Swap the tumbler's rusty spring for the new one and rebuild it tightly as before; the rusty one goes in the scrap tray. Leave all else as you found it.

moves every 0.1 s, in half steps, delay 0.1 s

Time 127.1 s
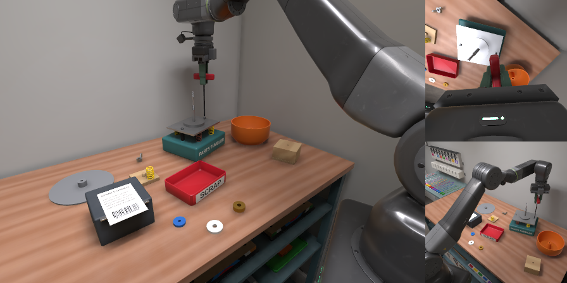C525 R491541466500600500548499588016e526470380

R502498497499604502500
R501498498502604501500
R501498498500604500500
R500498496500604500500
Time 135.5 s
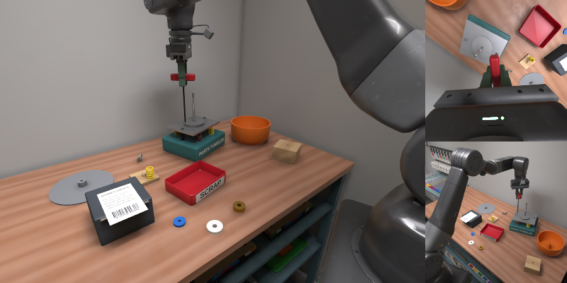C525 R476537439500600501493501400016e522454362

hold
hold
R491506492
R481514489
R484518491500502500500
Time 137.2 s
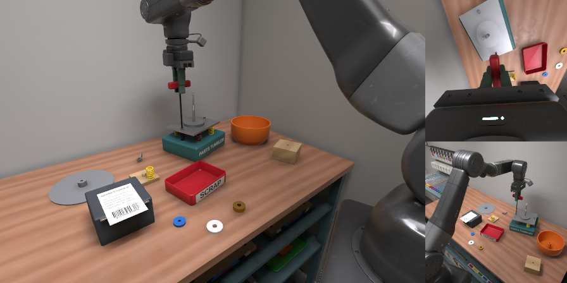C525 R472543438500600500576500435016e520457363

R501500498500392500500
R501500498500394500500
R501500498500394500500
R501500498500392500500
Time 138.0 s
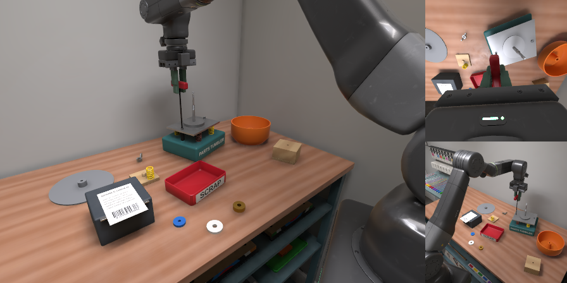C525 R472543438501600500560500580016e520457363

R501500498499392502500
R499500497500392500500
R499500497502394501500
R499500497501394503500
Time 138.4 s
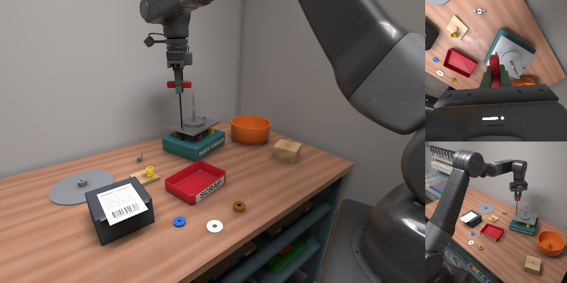C525 R472543438501600500482500598016e520457363

R499500497499392502500
R499500497500392500500
R500500496501394503500
R502500497499394502500
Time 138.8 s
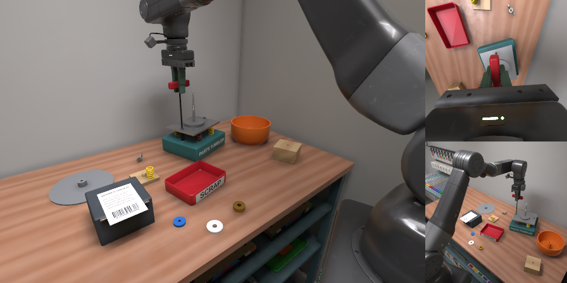C525 R472543438501600500422501562016e519457363

R499500497499392502500
R499500497500392500500
R500500496500394500500
R502498497499402502500
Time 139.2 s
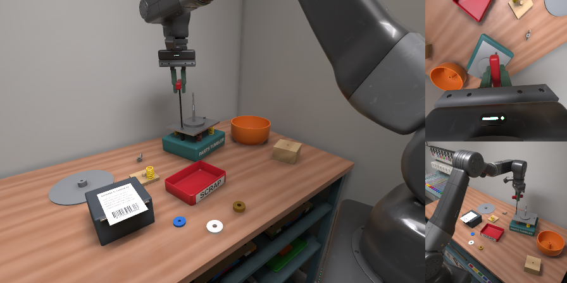C525 R472543438501600500403501476016e520457362

R502492497499444502500
R501486498499496502500
R499486497500550500500
R501494498500588500500
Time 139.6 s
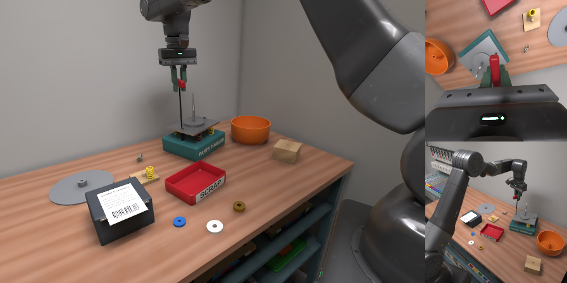C525 R472541438500600500408500461016e520456362

R501498498500602500500
R501500498500604500500
R499500497500604500500
R499498497500604500500
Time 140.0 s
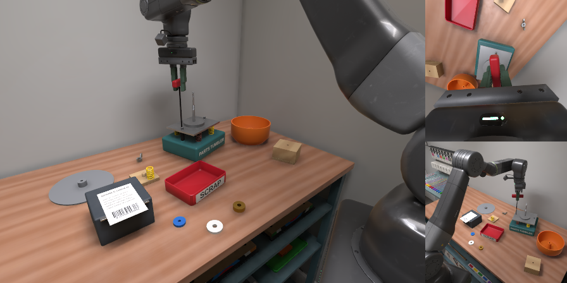C525 R472541438500600500407500536016e520456362

R501496498500604500500
R501498498500606500500
R501498498500606500500
R501498498500604500500
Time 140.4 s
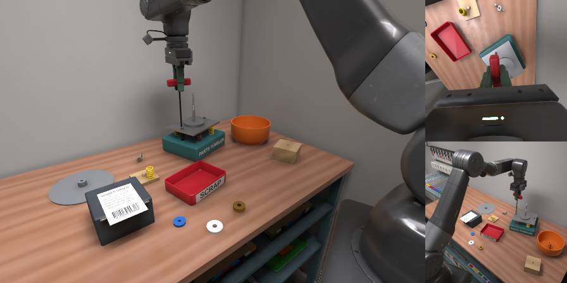C525 R472541438500600500471500596016e520457362

R501498498500604500500
R501498498500604500500
R501498498500604500500
R502498497500606500500
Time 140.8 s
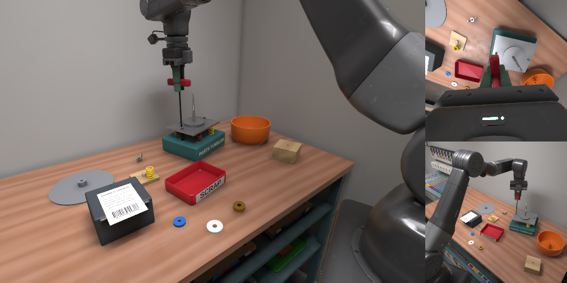C525 R472541438500600500548500587016e520457362

R502498497500606500500
R501498498500604500500
R501500498500604500500
R501500498500606500500
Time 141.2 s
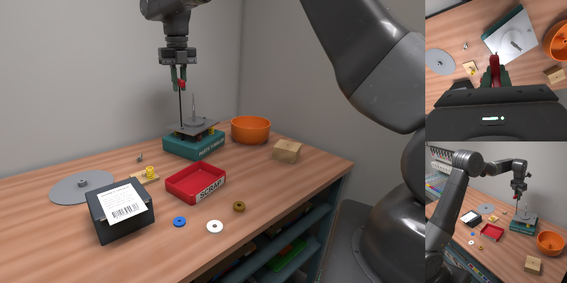C525 R472541438500600500597500525016e520457362

R502498497500606500500
R502498497500604500500
R501498498500604500500
R501498498500604500500
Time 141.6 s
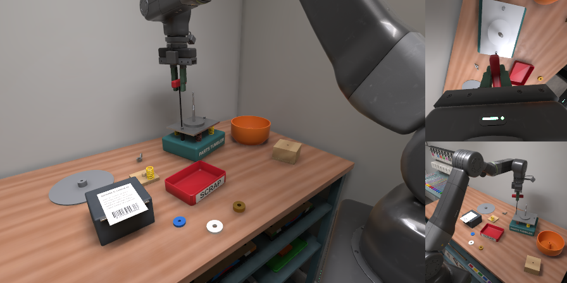C525 R472541438500600500585500448016e520457362

R502498497502604501500
R502498497502606501500
R502498497500606500500
R501500498500598500500
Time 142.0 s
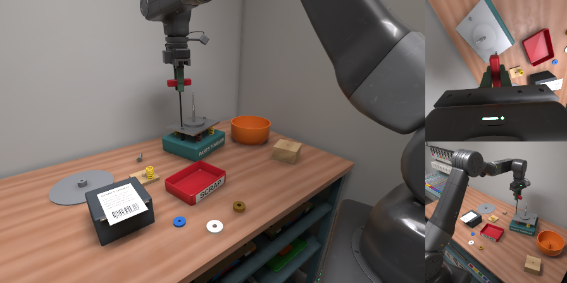C525 R472541438500600500521500402016e520456362

R501504498500560500500
R502508497500520500500
R502506497
hold
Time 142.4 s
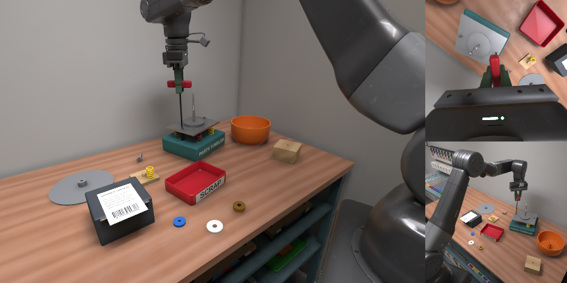C525 R473543438500600500494500400016e520457362

hold
R501500498500454500500
R501500498500410500500
R501500498500396500500
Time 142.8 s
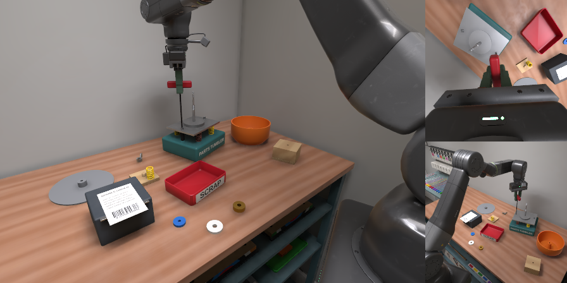C525 R473543438500600500528500404016e520457362

R501500498500394500500
R501500498500394500500
R501500498500394500500
R501500498500394500500
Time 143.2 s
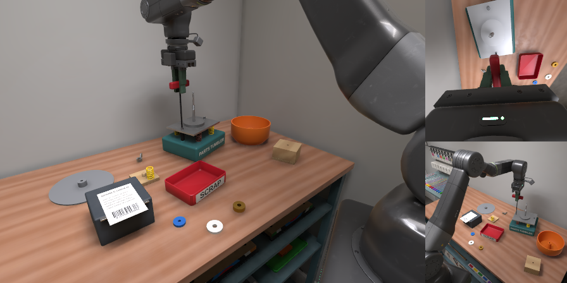C525 R473543438500600500589500454016e520457363

R501500498500394500500
R499500497500394500500
R499500497502394501500
R499500497502394501500
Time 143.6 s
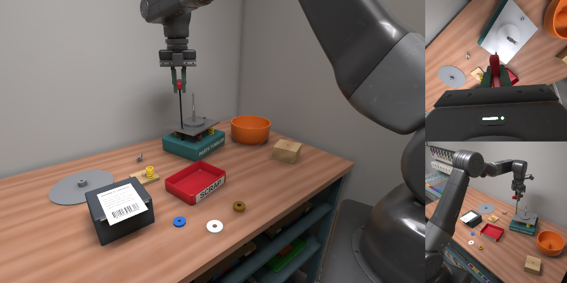C525 R472543438500600500597500524016e520457363

R501500498500394500500
R498500499500394500500
R499500497502394501500
R499500497502394501500
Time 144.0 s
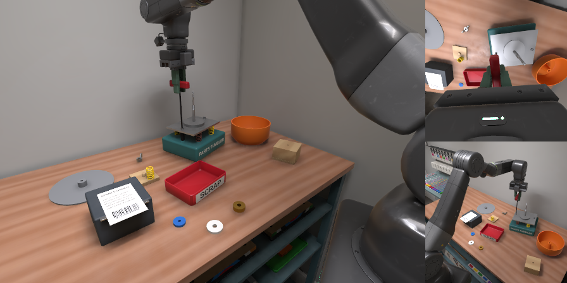C525 R472543438501600500540500591016e520457363

R499500497499394502500
R499500497499394502500
R499500497501394503500
R499500497502394501500
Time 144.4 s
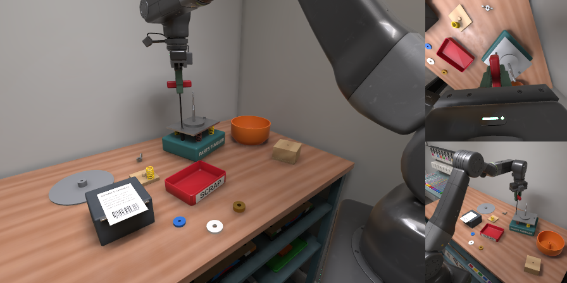C525 R472543438500600500461500592016e520457363

R499500497500394500500
R501500498499394502500
R502500497499394502500
R502500497501394503500
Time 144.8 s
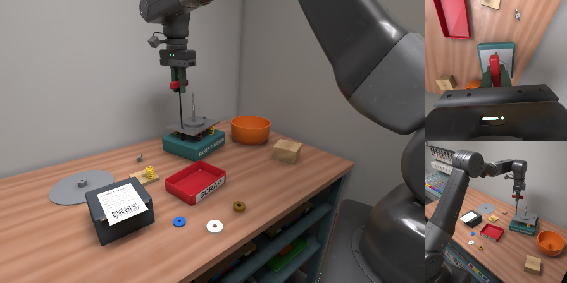C525 R472543438500600500406500535016e520457363

R500500496502394501500
R499500497500394500500
R501498498500402500500
R501492498499446502500
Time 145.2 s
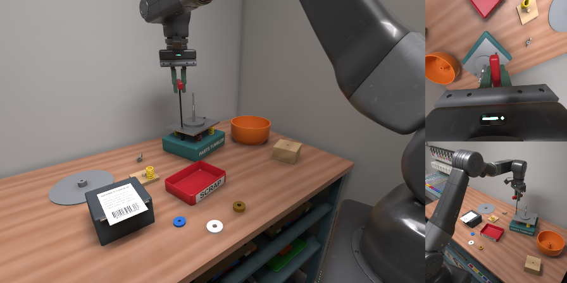C525 R472543438500600500406501466016e520457362

R501486498499498502500
R499486497500548500500
R500494496500586500500
R501498498500602500500
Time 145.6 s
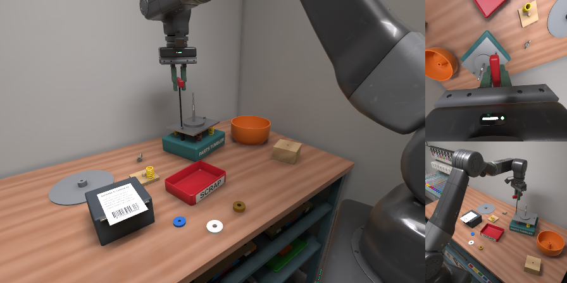C525 R472541437500600500403500477016e520456362

R501500498500604500500
R501500498500604500500
R501498498500606500500
R501498498500606500500
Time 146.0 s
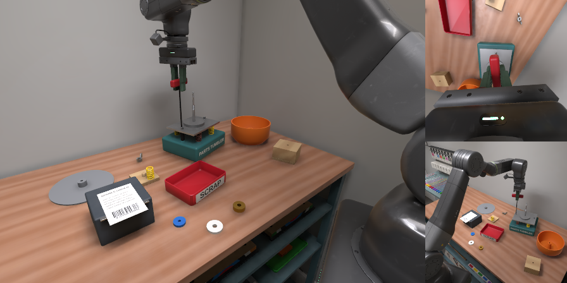C525 R472541438500600500416500554016e520456362

R501498498500604500500
R501498498500604500500
R501498498500606500500
R501498498500606500500
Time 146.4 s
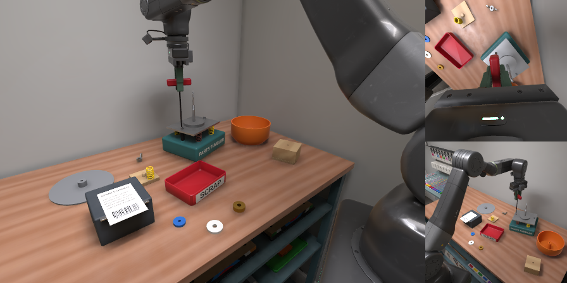C525 R472541438500600500491500600016e520456362

R501498498500604500500
R501498498500604500500
R501498498500604500500
R502498497500604500500
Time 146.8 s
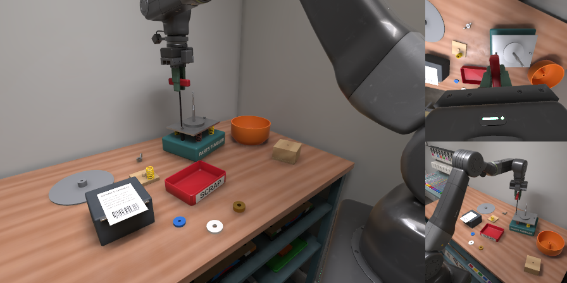C525 R472541438500600500565500576016e520456362

R502498497500606500500
R501498498500606500500
R501500498500604500500
R501500498500604500500
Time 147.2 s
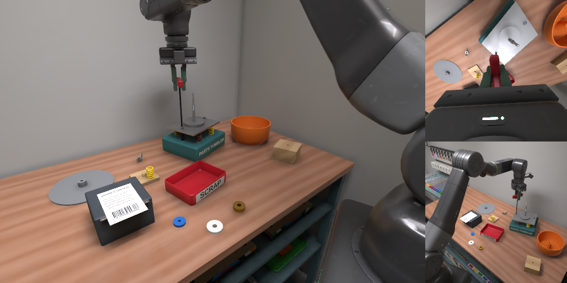C525 R472541438500600500600500506016e520457362

R502498497500604500500
R502496497502606501500
R501496498502606501500
R501498498500604500500
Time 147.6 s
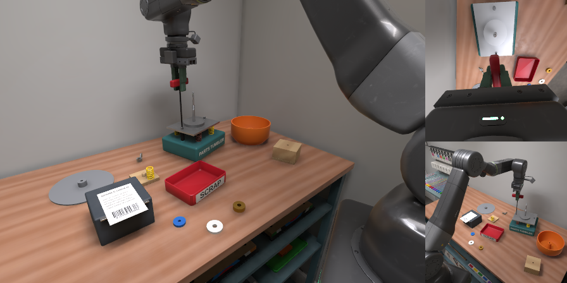C525 R472541438500600500573500432016e520456362

R502500497499604502500
R500498496500606500500
R500498496500598500500
R499506497500560500500
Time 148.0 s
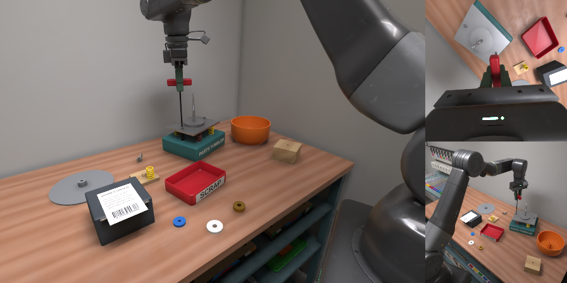C525 R472541438500600500512500401016e520456362

R501510498
hold
hold
R502500497
hold
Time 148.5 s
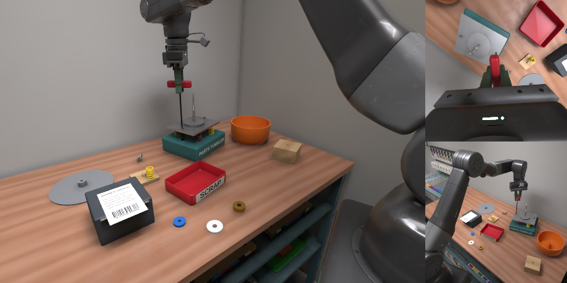C525 R472543438500600500495500400016e520457362

R501500498500494500500
R501500498500456500500
R501500498500414500500
R501500498500396500500
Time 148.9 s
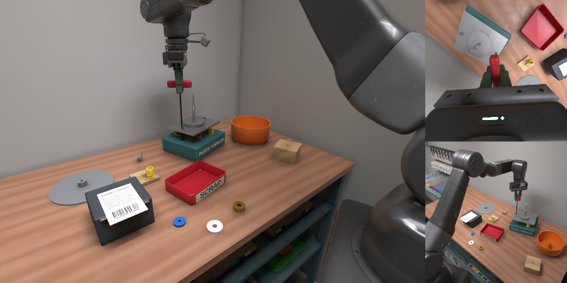C525 R473542438500600500518500402016e520457362

R501500498500394500500
R501500498500394500500
R501500498500392500500
R501500498500392500500
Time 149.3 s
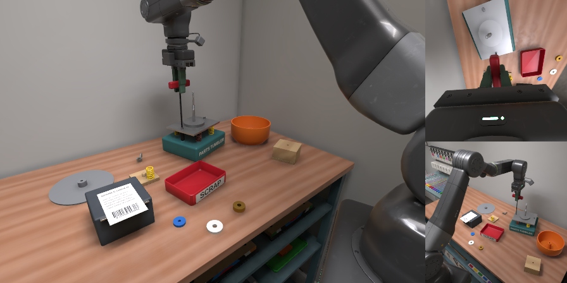C525 R472542438500600500577500437016e520457363

R501500498500392500500
R499500497500394500500
R499500497502394501500
R499500497502392501500
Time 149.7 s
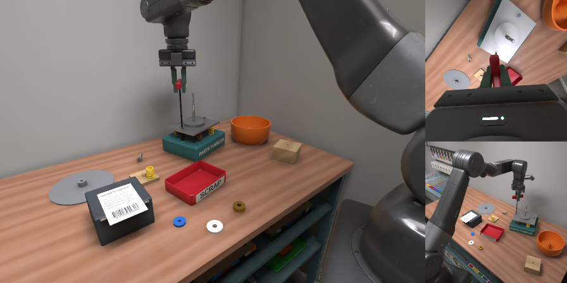C525 R472542438500600500597500523016e520457362

R500500500500392500500
R498500499500394500500
R499500497502394501500
R499500497501392503500
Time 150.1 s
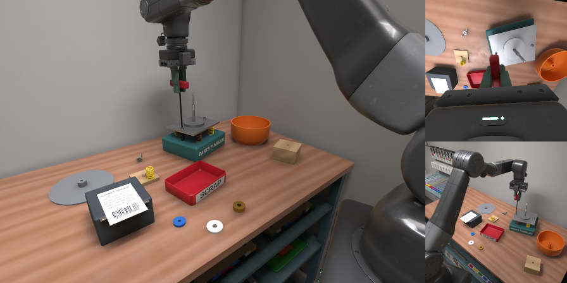C525 R472542438501600500550500586016e520457362

R501500498499392502500
R499500497500394500500
R499500497502394501500
R499500497501394503500
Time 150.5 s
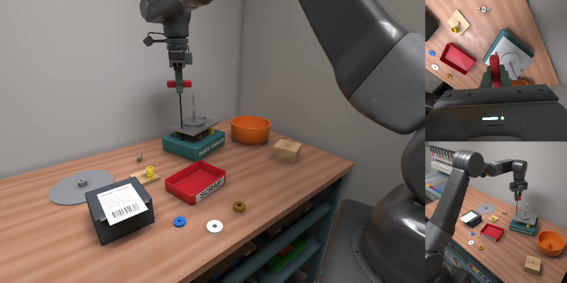C525 R472542438501600500471500596016e520457362

R499500497499394502500
R499500497500394500500
R500500496501394503500
R502500497501394503500
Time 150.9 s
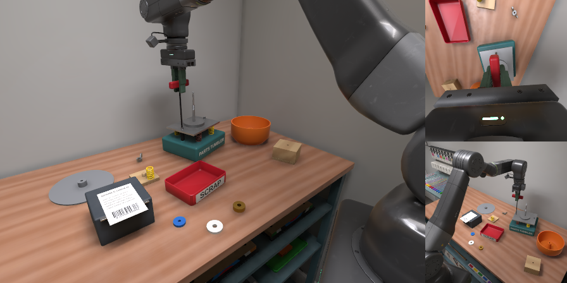C525 R472542438501600500411501545016e520457362

R501500498499394502500
R499500497500394500500
R499498497500402500500
R499492497500444500500
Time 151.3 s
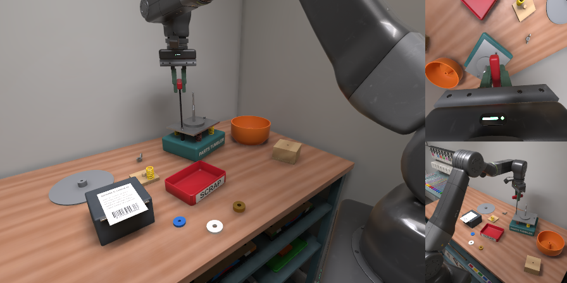C525 R472542438500600500403500476016e520457362

R501486498499496502500
R502486497501548503500
R502494497501588503500
R501498498500602500500
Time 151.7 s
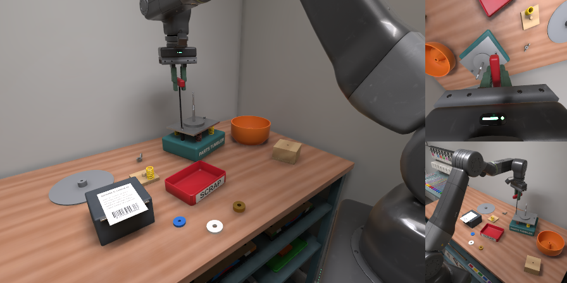C525 R472541437499600500403499477016e520456362

R501500498498604499500
R499500497500606500500
R501498498500606500500
R501498498500604500500
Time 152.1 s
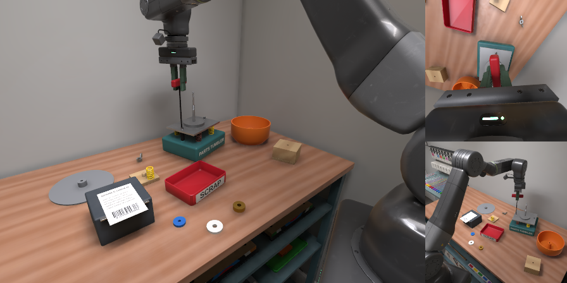C525 R472541438500600500411500546016e520456362

R501498498500604500500
R499498497500604500500
R501498498500604500500
R501498498500606500500
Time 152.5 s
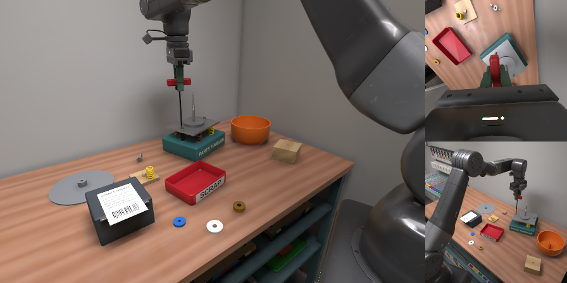C525 R472541438500600500471500596016e520456362

R501498498500606500500
R501498498500604500500
R501498498500604500500
R501498498500606500500
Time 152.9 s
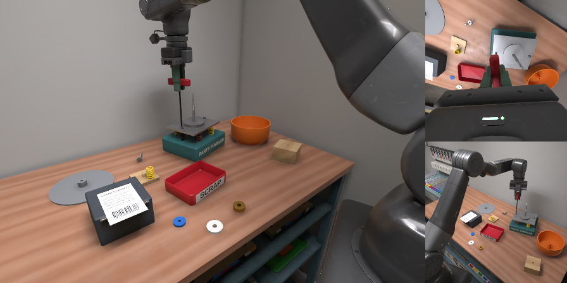C525 R472541438500600500557500582016e520456362

R501498498499606502500
R502498497499604502500
R502498497500604500500
R501498498500604500500
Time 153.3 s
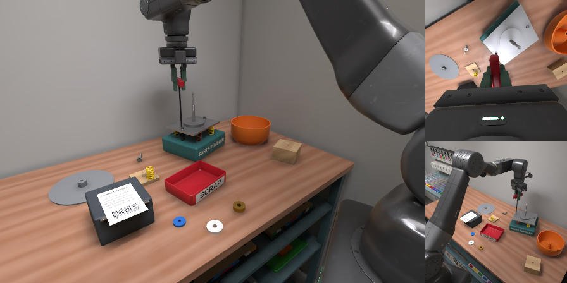C525 R472541438500600499599500515016e520456362

R501498498500604500500
R503498499500606500500
R502498497500606500500
R502498497500604500500
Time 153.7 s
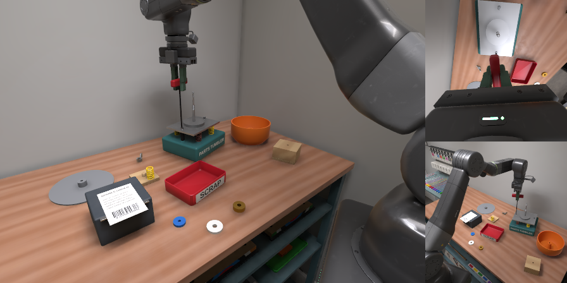C525 R472541438500600500585500448016e520456362

R502498497502604501500
R501498498500606500500
R499500497500598500500
R499506497500560500500
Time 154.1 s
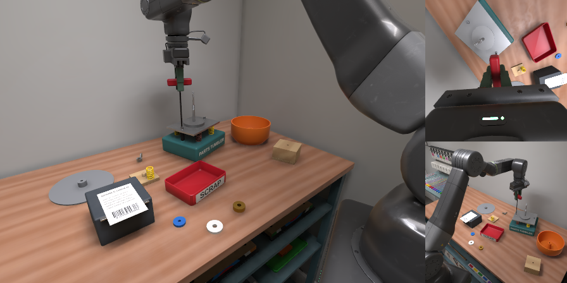C525 R472541438500600500512500401016e520456362

R502508497500520500500
R502508497
hold
hold
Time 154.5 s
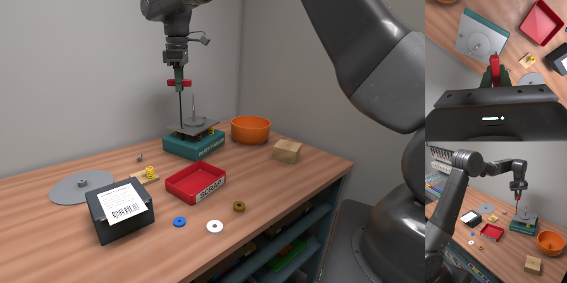C525 R472541438499600500494500400016e520456362

R504500498
R505496496
R505500496
R502506497
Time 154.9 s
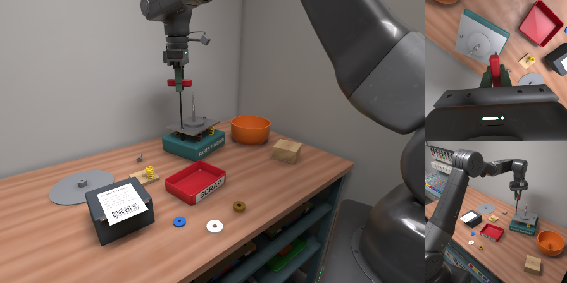C525 R473541438500600500494500400016e520456362

R501506498
hold
hold
R502500497
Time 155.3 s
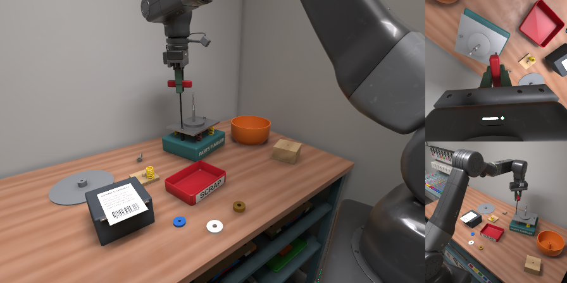C525 R473542438499600500495500400016e520456362

R502500497501494498500
R501500498501456498500
R500500500498414499500
R500500500500396500500
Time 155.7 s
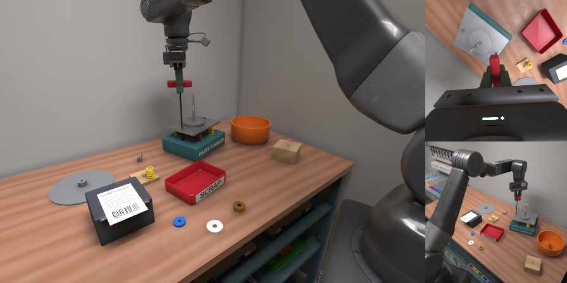C525 R473542438500600500528500404016e520457363

R499500497500394500500
R499500497502394501500
R501500498500394500500
R501500498500394500500
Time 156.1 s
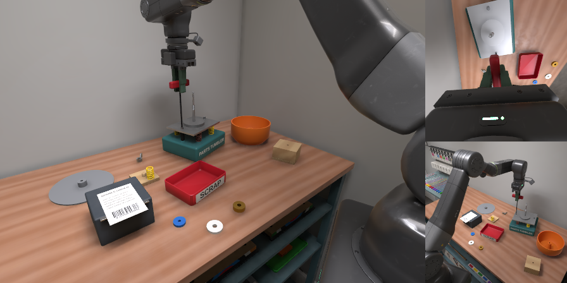C525 R473542438500600500589500454016e520457363

R501500498500394500500
R499500497502394501500
R499500497502394501500
R499500497500394500500
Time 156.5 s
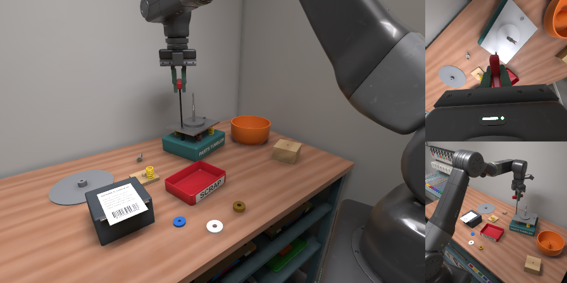C525 R472542438500600500594500533016e520457362

R499500497500394500500
R499500497502394501500
R499500497502394501500
R499500497500394500500
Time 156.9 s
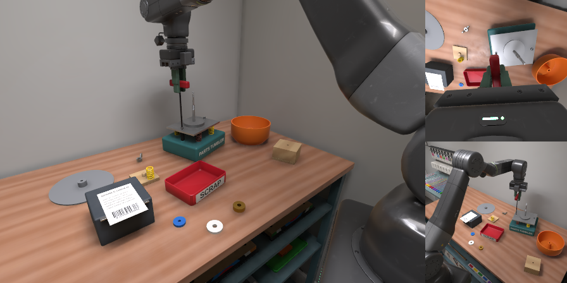C525 R472542438500600500541500591016e520457362

R499500497500394500500
R501500498499394502500
R501500498499394502500
R499500497502394501500
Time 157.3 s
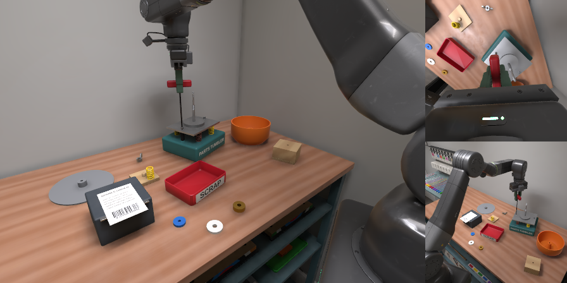C525 R472542438500600500462500592016e520457363

R500500496502394501500
R499500497500394500500
R499500497500394500500
R502500497499394502500
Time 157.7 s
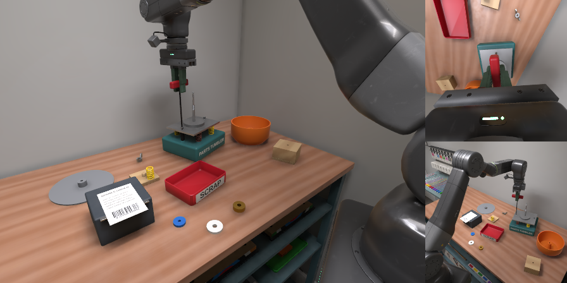C525 R472542438501600500407501536016e520457362

R502500497499394502500
R502500497500394500500
R499498497500402500500
R499492497500444500500
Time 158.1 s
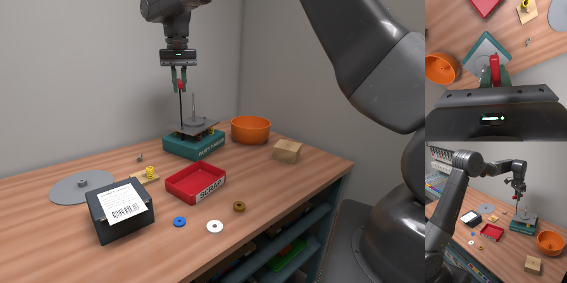C525 R472542438500600500409500459016e520457362

R502486497500496500500
R502486497501548503500
R501494498501588503500
R499498497500602500500
